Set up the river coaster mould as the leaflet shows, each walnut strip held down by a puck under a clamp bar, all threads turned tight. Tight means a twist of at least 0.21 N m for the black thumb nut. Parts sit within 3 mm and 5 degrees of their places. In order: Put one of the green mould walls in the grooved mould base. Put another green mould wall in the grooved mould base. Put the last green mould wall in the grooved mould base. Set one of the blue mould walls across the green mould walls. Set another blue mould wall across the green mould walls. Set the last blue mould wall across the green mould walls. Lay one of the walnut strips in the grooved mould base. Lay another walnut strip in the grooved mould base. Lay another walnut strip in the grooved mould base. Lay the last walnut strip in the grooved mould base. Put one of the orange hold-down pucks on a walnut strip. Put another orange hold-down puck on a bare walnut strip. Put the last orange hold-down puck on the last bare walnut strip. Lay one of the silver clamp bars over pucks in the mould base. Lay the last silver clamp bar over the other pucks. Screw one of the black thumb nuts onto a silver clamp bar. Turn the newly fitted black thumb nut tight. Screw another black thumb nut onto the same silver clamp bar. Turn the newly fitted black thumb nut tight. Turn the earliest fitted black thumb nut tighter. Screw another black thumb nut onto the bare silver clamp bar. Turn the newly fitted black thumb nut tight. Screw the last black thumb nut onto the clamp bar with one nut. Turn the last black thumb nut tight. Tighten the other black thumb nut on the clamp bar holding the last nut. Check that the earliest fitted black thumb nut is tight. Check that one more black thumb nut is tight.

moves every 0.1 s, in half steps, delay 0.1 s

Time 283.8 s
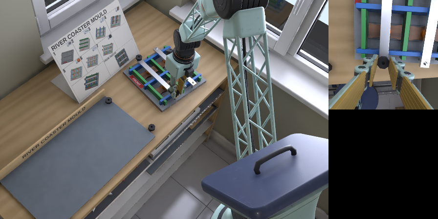C556 R547848509500600500583500555029e567662452

R500500500500552500500
R500498500500544500500
R500498500500542500500
R500500500500542500500
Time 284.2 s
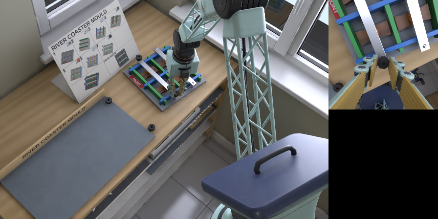C556 R547848509500600500599500516029e567662452

R500500500500544500500
R500500500500544500500
R500500500500542500500
R500498500500542500500
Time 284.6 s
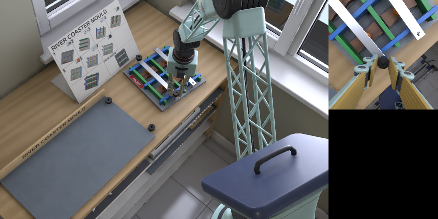C556 R547848509500600500599500488029e567662452

R500498500500540500500
R500498500500526500500
hold
hold
